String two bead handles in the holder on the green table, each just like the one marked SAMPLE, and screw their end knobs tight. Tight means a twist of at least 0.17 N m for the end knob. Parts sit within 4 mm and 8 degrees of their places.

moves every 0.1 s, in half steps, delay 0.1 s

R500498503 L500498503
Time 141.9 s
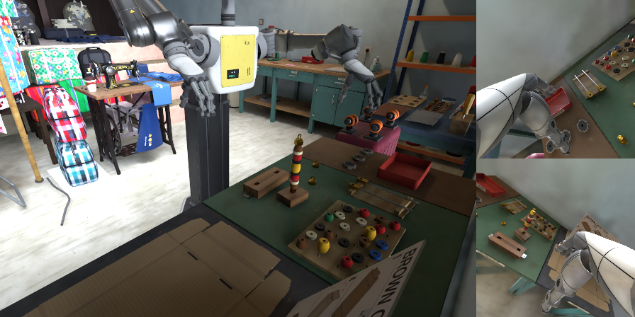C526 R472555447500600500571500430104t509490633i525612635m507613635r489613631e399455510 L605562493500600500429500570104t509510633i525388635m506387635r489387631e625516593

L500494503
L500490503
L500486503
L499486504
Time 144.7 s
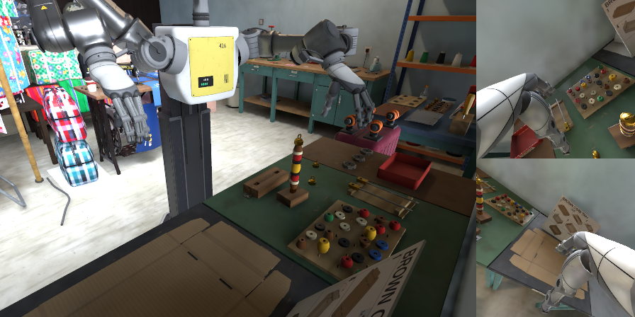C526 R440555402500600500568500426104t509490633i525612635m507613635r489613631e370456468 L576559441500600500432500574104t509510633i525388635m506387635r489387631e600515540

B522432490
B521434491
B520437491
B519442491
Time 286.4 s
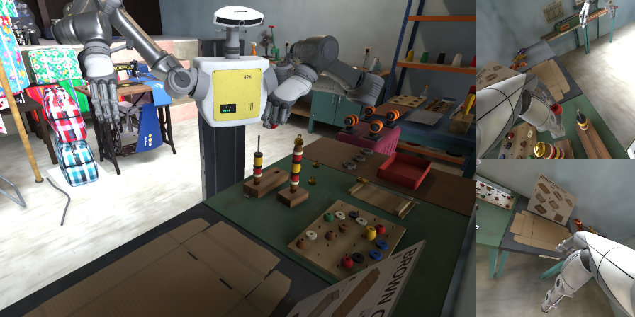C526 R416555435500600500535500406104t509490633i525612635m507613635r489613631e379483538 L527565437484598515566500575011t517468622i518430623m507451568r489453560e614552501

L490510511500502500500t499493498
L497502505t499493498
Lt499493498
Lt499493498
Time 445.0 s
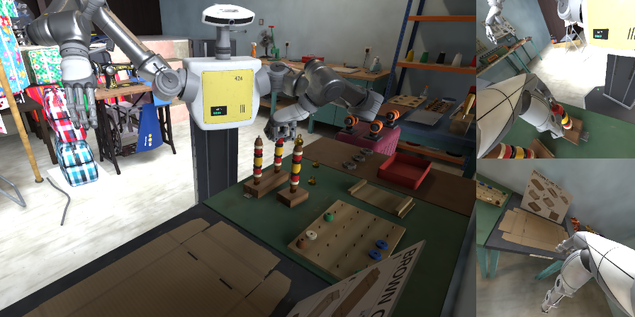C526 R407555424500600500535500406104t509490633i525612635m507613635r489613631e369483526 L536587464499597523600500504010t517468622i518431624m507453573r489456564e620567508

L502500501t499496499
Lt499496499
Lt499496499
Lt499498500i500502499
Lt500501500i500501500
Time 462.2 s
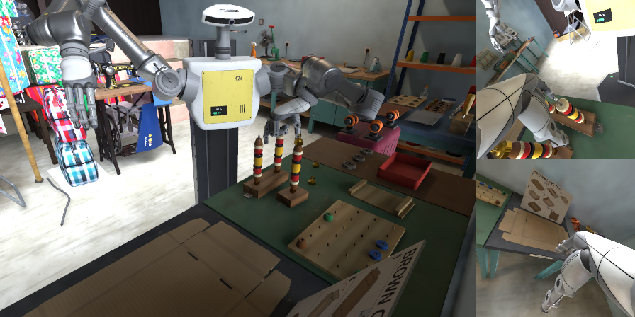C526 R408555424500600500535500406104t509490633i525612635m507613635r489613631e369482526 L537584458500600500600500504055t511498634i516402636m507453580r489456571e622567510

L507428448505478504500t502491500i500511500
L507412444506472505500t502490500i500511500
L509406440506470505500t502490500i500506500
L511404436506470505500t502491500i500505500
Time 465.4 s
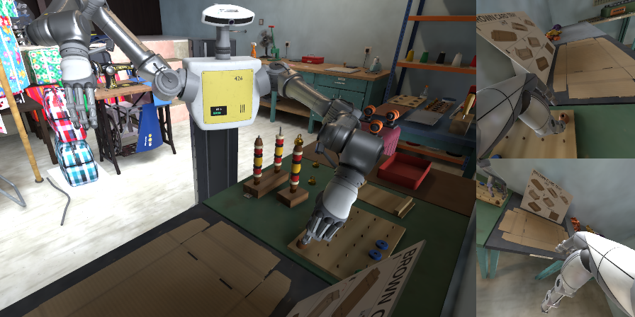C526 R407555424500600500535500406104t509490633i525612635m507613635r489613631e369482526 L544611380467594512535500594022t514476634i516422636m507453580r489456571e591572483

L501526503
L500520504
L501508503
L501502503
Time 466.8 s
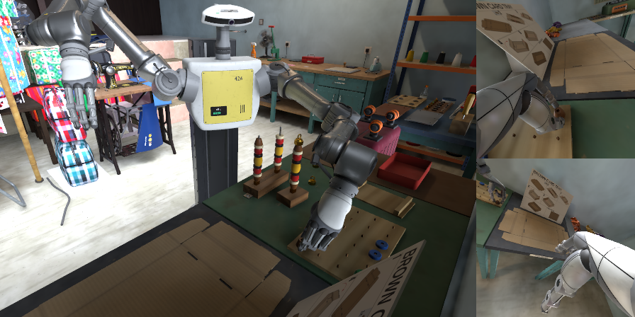C526 R407555424500600500535500406104t509490633i525612635m507613635r489613631e369483526 L543618380467594512534500594010t515469634i517432636m507453580r489456571e591575483

Lt500496499i501506498
Lt501489497i502511496m500500497r500500497
Lt502482494i503517493
Lt502481494m500500496r500500497
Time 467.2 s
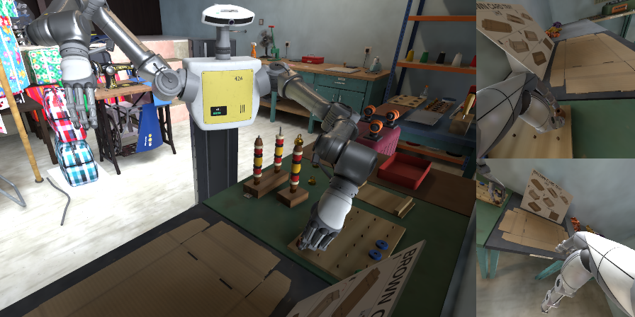C526 R407555424500600500535500406104t509490633i525612635m507613635r489613631e369483526 L543618380467594512534500594008t515469634i517435636m507453580r489456571e591575483

Lt502481494i503518494m500500497r500500497
Lt501482495m500500497r500500497
Lt502482494m500500497r500500497
Lt502482494m500500497r500500497
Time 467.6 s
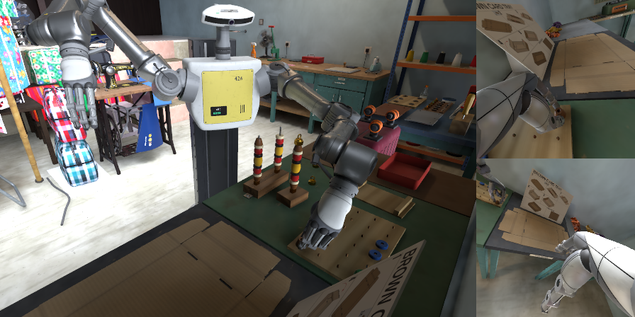C526 R407555424500600500535500406104t509490633i525612635m507613635r489613631e369483526 L543618380467594512534500594007t516467634i518436636m507453575r489456566e591575483

Lt502481494m500500497r500499497
Lt501486496i501513495r500500498
Lt500495499i500505499m500500501r500500501
Lt500501500i500499500
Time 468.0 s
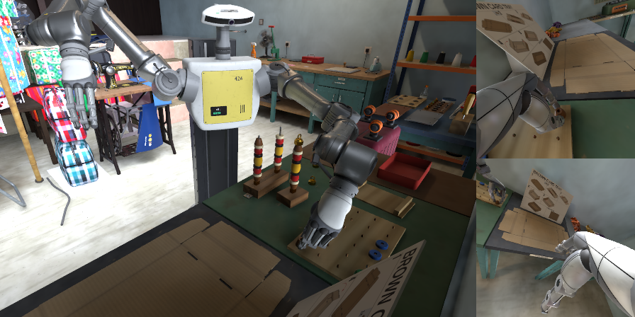C526 R407555424500600500535500406104t509490633i525612635m507613635r489613631e369483526 L543618380467594512534500594007t516467634i518436636m507453572r489456563e591575483

Lr500500502
Lt500501500
Li500499500
Lt500503500i500497500
Lt499507499i499491499m500500502r500500502
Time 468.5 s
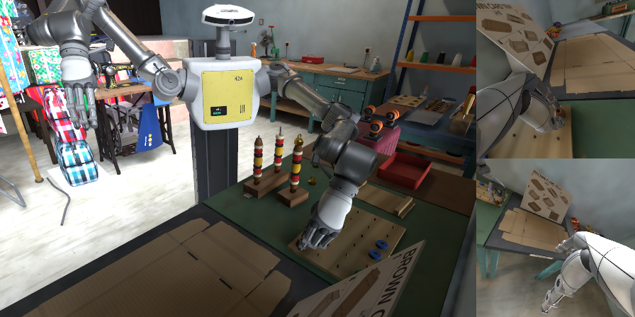C526 R407555424500600500535500406104t509490633i525612635m507613635r489613631e369483526 L543618380467594512534500594010t515470634i518433636m507453574r489456565e591575483

Lt498510499i499488499r500501504
Lt499506500i499491500m500500502r500501505
Lt500502500i499496500m500500502
Lt500498500m500500504r500500502
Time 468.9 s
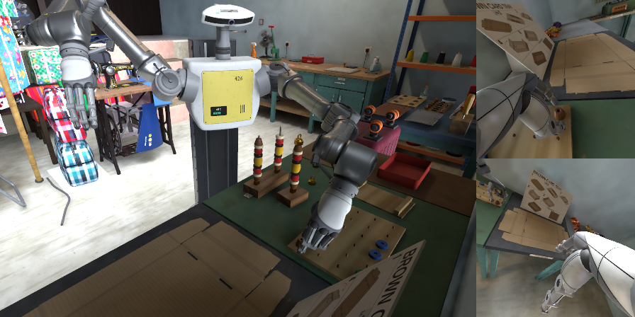C526 R407555424500600500535500406104t509490633i525612635m507613635r489613631e369483526 L543618380467594512534500594024t514478634i517422635m507453576r489457569e591575483

Lt500498500
Lr500500501
Lm500500501
Lm500500501
hold
Lt500499500i500501500
L500498504t501496500i500505500
L499498506
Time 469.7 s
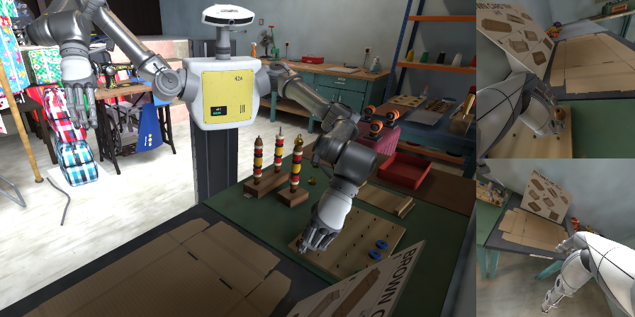C526 R407555424500600500535500406104t509490633i525612635m507613635r489613631e369483526 L543618380467594512534500594022t514476634i516422635m507453580r489457571e591575483

Li500505500
Lt501497500i500505500
Li500505500
Lt501497500i500505500
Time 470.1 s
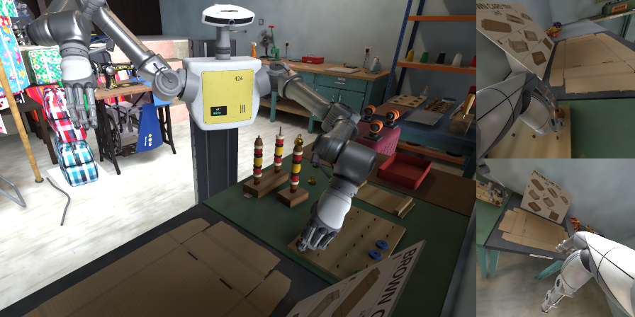C526 R407555424500600500535500406104t509490633i525612635m507613635r489613631e369483526 L543618381467594512534500594015t515472634i517428636m507453580r489457571e591575484

Lt500497501i500505500
Lt500497501i500505500
Lt500496500i500505500
Lt500498499i500503499
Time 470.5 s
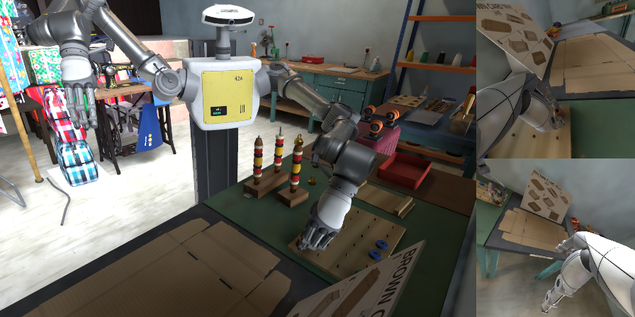C526 R407555424500600500535500406104t509490633i525612635m507613635r489613631e369483526 L543618381467594512534500594010t515469635i517433636m507453580r489457571e591575484

Lt501492497i502509497m500500499r500499499
Lt501485496i502515495m500500496r500500497
Lt502482494i503518493
Lt502482495r500500497
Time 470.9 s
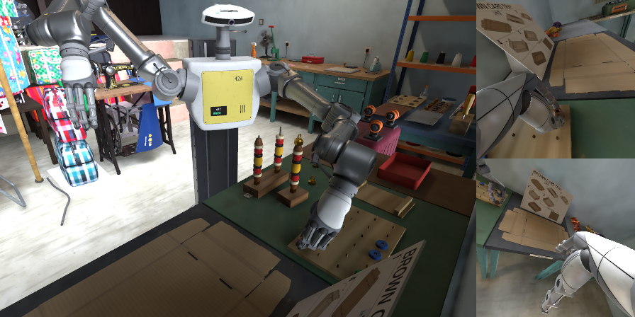C526 R407555424500600500535500406104t509490633i525612635m507613635r489613631e369483526 L543618381467594512534500594008t516468634i517434635m507453579r489456570e591575484

Lt501482495m500500497r500500497
L501496503t501483495m500500497r500500497
L501486503t501482495i503517494m500500497r500500497
L501474503t501482495m500500497r500499497
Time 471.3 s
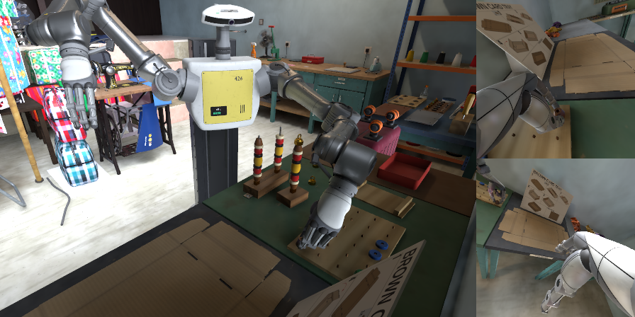C526 R407555424500600500535500406104t509490633i525612635m507613635r489613631e369483526 L543618381467594512534500594007t516467634i517435635m507452574r489457566e591575484

L501466503500502500500t501482495m500500497r500499497
L497462505500504500500t501482494m500500497r500499497
L492448512500510500500t501482494m500500497
L482432523500516500500t501483495m500500497r500499498
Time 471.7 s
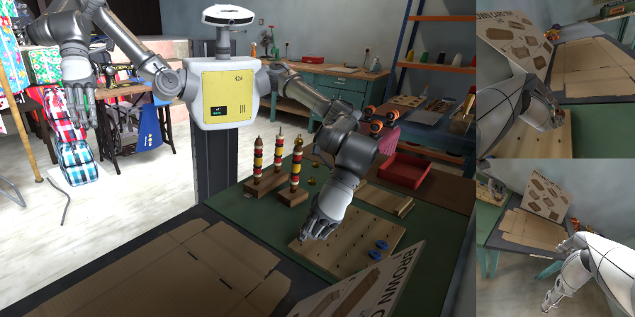C526 R407555424500600500535500406104t509490633i525612635m507613635r489613631e369483526 L542611381467594513536500593007t516467634i517435635m507452571r489456562e591572483

L468422540500520500500t501483495m500499497
L454424558502522501500t501483495r499498499
L451428574502524501500t501483495
L451436583502526501500t501483495e526478515
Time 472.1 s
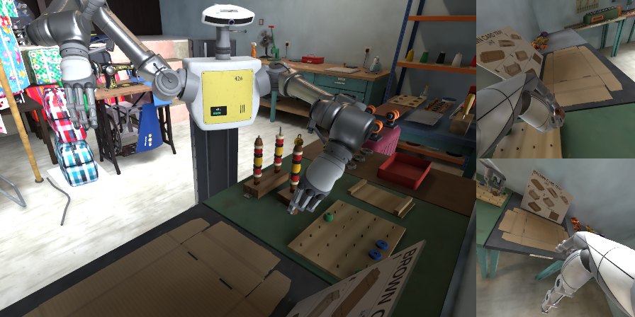C526 R407555424500600500535500406104t509490633i525612635m507613635r489613631e369483526 L536598388469594516547500588007t516467634i517435635m507451568r489454560e594566484

L458440588501526503500t501483495e528480516
L465440592501526503500t501483495e529482518
L475442594502526501500t501483495
L486444598502526501500t501483495
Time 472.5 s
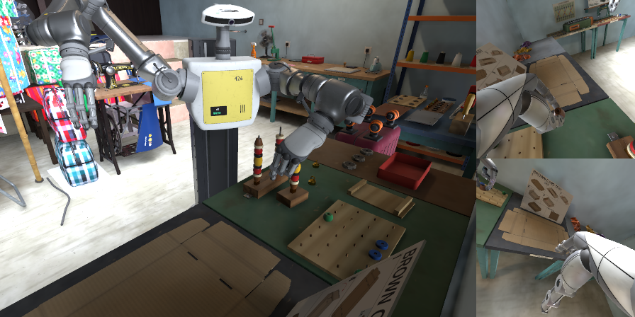C526 R407555424500600500535500406104t509490633i525612635m507613635r489613631e369483526 L527585406472594521562501579008t516467634i517435635m507451567r488453560e601562487

L498444601504526502500t501483495
L509444602504526502500t501483495
L520446601504526502500t501483495
L530450599502526501500t501483495
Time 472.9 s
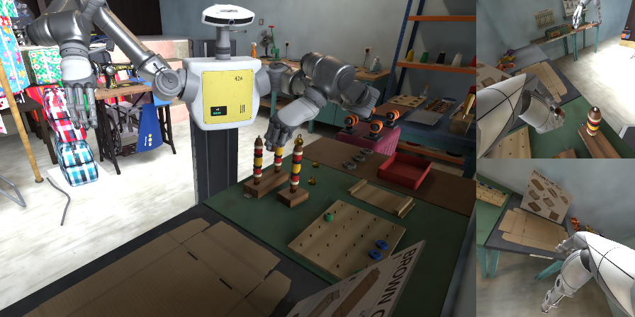C526 R407555424500600500535500406104t509490633i525612635m507613635r489613631e369483526 L527572428477594526576501565008t516467634i517435635m507451567r488453560e608559493

L542456598502526501500t501483495
L547462596503526499500t501483495
L545478591504526500500t501483495
L536494582504522502500t501483495e533502542
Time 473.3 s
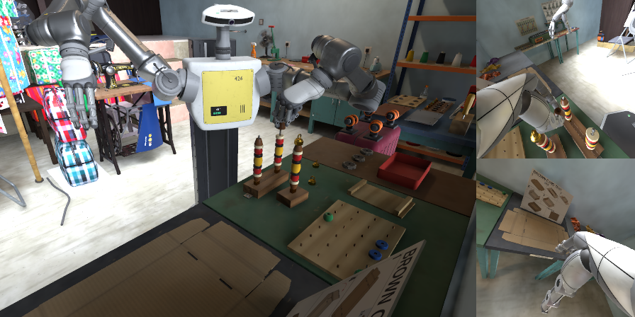C526 R407555424500600500535500406104t509490633i525612635m507613635r489613631e369483526 L535564448482594530586500551008t516467634i517435635m507451567r488453560e617556502

L520506561504516502500t501483495e523504531
L506512538503510499500t501483495
L500508518t501483495
Lt501483495
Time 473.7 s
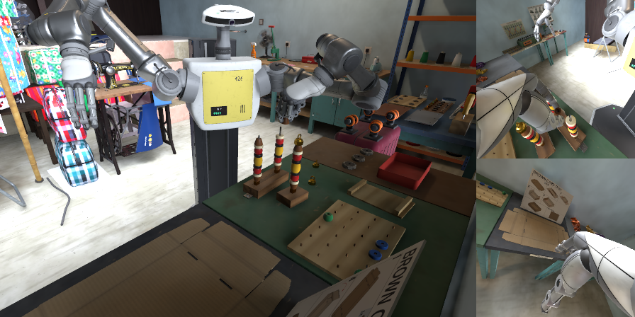C526 R408555424500600500535500406104t509490633i525612635m507613635r489613631e369483526 L539565458485594532591500542008t516467634i517435635m507451567r488453560e622557509

L501500503t501483495
Lt501483495
Lt501483494
Lt501483494
Lt501483495
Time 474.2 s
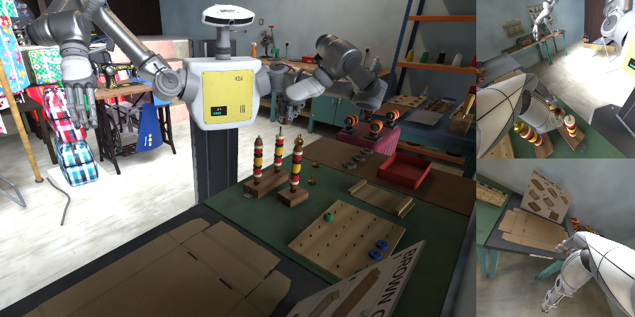C526 R407555424500600500535500406104t509490633i525612635m507613635r489613631e369483526 L539566459485593533591500542008t516467634i517435635m507451567r488453560e623557509

Lt501483495
L500498504t501483495
L497498512t501482495
L493500519t501482495
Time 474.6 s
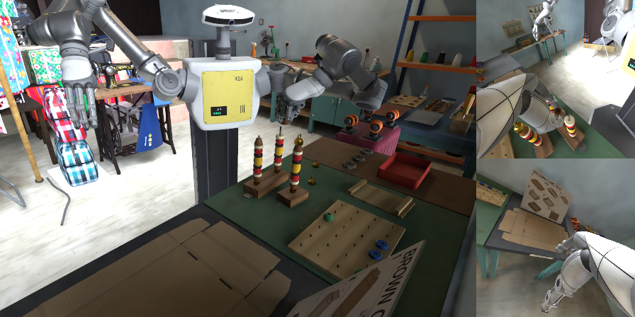C526 R407555424500600500535500406104t509490633i525612635m507613635r489613631e369483526 L539566459485593533591500542008t516467634i517435635m507451567r488453560e623557509

L491504524t501482495
L489510528t501483495
L493512519t501483494
L497512510t501483494
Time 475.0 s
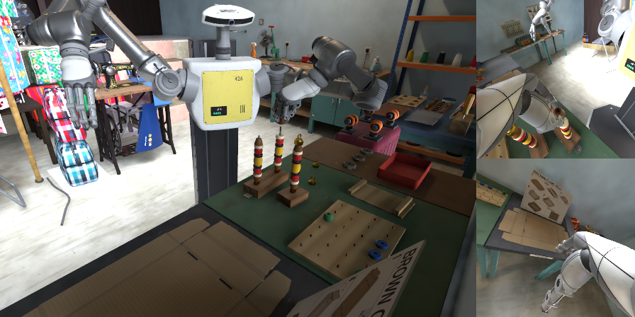C526 R407555424500600500535500406104t509490633i525612635m507613635r489613631e369483526 L536568464485593533591500542008t516467634i517435635m507451567r488453560e624558511

L501508503t501482494
Lt501483495
Lt501483495
Lt501483495
Lt501483495
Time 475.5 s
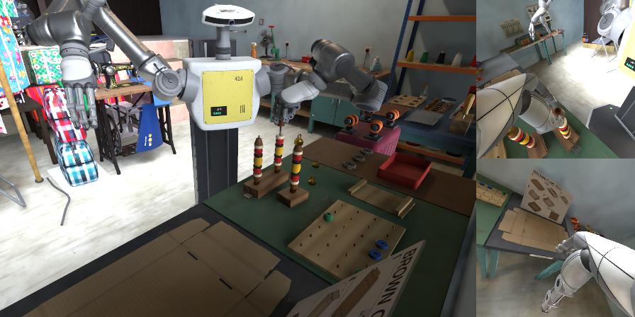C526 R407555424500600500535500406104t509490633i525612635m507613635r489613631e369483526 L536569464485593533591500542008t516467634i517435635m507451567r488453560e624559512

Lt501482495
Lt501482495
L501500503t501482495
L501502503t501483494
L501504503t501483494
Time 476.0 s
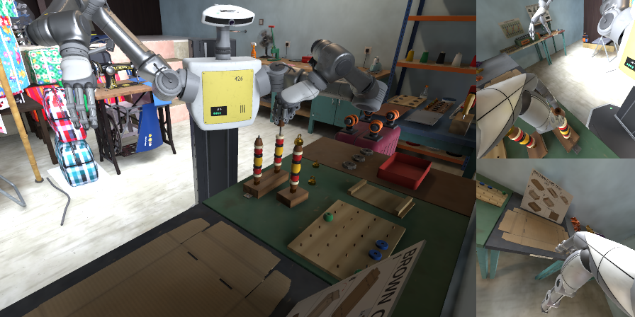C526 R407555424500600500535500406104t509490633i525612635m507613635r489613631e369483526 L536569464485593533591500542008t516467634i517435635m507451567r488453560e624559512

L501508503t501483494
L501510503t501483495
L499514502t501483495
L499520502t501483495
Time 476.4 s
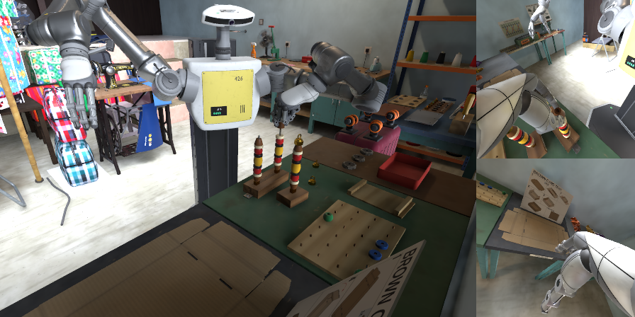C526 R407555424500600500535500406104t509490633i525612635m507613635r489613631e369483526 L536571464485593533591500542008t516467634i517435635m507451567r488453560e624560512

L501526503t501482495
L501524503t501482495
L501518503t501482495
L501508503t501483494
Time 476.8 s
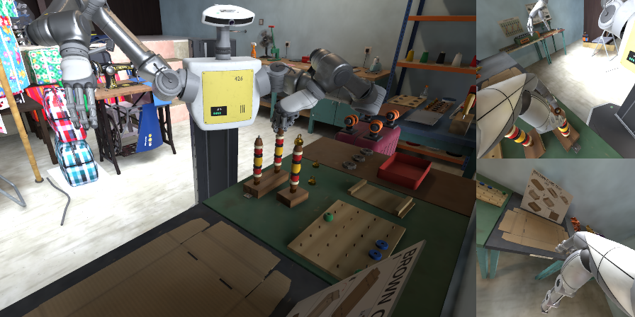C526 R407555424500600500535500406104t509490633i525612635m507613635r489613631e369483526 L536576464485593533591500542008t516467634i517435635m507451567r488453560e624563513

L500502504t501483494
Lt501483494
Lt501483495
Lt501483495
Lt501483495i502513496
Lt500488497i501508498m500501503
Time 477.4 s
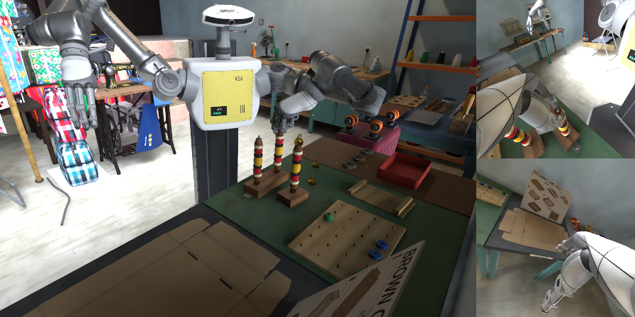C526 R407555424500600500535500406104t509490633i525612635m507613635r489613631e369483526 L536577464485593533591500542008t516467634i517435635m507451567r488453560e624564513

Lt497506502i501490502m499502525r501501502
Lt495526503i503473503m498479556r501502505
Lt494537500i505465501m498449562r500501506
Lt494536497i506470499m498443542r500501506
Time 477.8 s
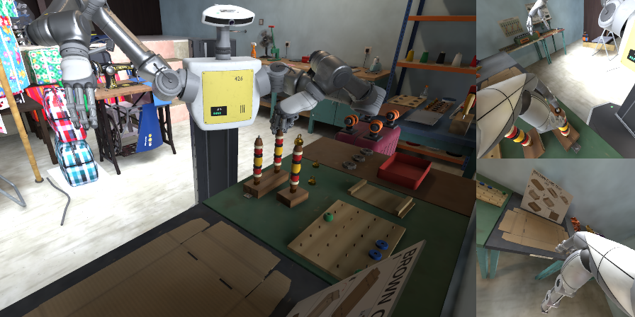C526 R407555424500600500535500406104t509490633i525612635m507613635r489613631e369483526 L536577464485593533591500542018t514473636i518424638m506454594r489454562e624564513

Lt497523496i506480497m502459514r500501506
Li504488498m502479501r500501505
Li502493498m502487499r500501503
L502498501t501496501i501500500m500503500
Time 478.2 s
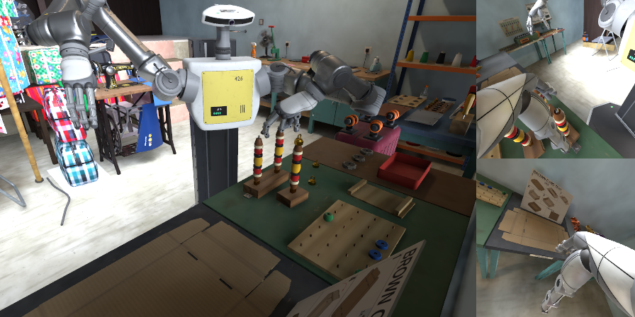C526 R407555424500600500535500406104t509490633i525612635m507613635r489613631e369483526 L536577464485593533591500542098t509509633i524392636m506397636r489456569e624564513

L507498490t501492501i500504500m500510500
L512498479t502490500i500506499m500512500
L515494469499502502500t502490500i500507499m500510500
L519484465496506500500t502490500m500509500
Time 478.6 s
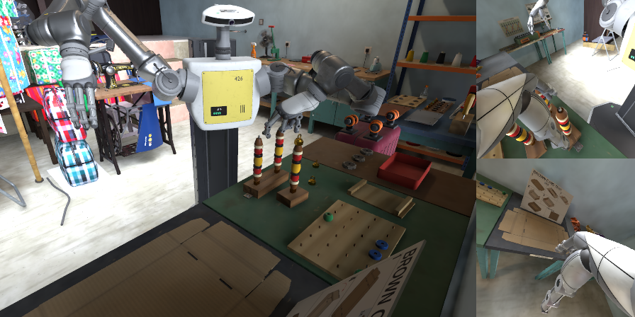C526 R407555424500600500535500406104t509490633i525612635m507613635r489613631e369483526 L537577462485593533591500542089t510503634i525395637m507400635r489456571e624564512

L525458467492512498500t502490500i500505499m500511500
L530432474487518498500t502489500i500507500m500511500
L537420487487522498500t502489500i500509500m500511500
L543428498487522498500t502489500i500510500m500510500
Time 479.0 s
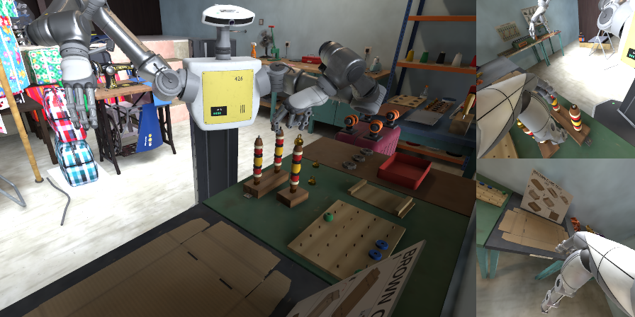C526 R408555424500600500535500406104t509490633i525612635m507613635r489613631e369483526 L541571455487594530593501536070t512492634i525402635m507410635r489456571e621560508

L547462505489520499500t502490500i500511500m500505500
L548500507490518497500t501493500i500511500m500503500
L548546507490520497500t500498500i500510500
L544576506487522498500t500498500i500505500m500501500
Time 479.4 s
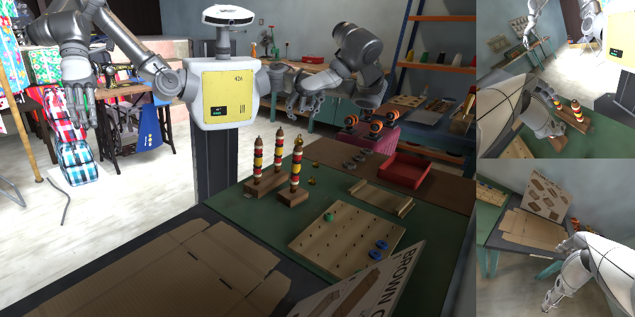C526 R407555424500600500535500406104t509490633i525612635m507613635r489613631e369483526 L551561454492597523598503520043t514478634i525416636m507421635r489456571e622556508

L539600507486526498500t499500500i500501500m500502500
L532608507484528497500t500493499i500502499m500504499r500500499
L528612507483530498500t500499500i500501500m501500500r500500501e505562527
L525610508483530498500t500497500i500503500m500501500r500500499
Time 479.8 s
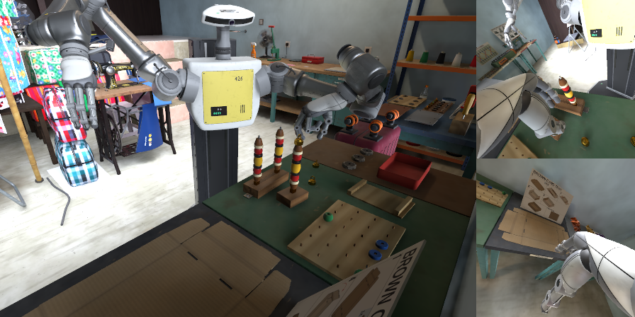C526 R408555424500600500535500406104t509490633i525612635m507613635r489613631e369483526 L560580455497599514600503502038t514476634i525421635m507423635r489457571e624568514

L523602507484526497500t500502501i500500501m500498501r500500501
L521590503486524498500m500499500
L514566502490518497500i500499500
L510540503494510499500
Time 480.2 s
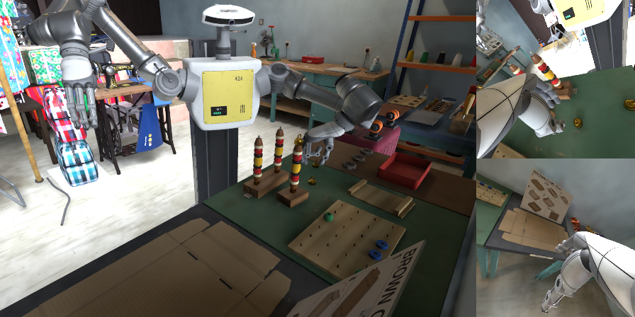C526 R408555424500600500535500406104t509490633i525612635m507613635r489613631e369483526 L565602455499600503598501482036t514475634i525423636m507423636r489457571e624579519

L505518503496504498500
L504504502498502499500
hold
hold
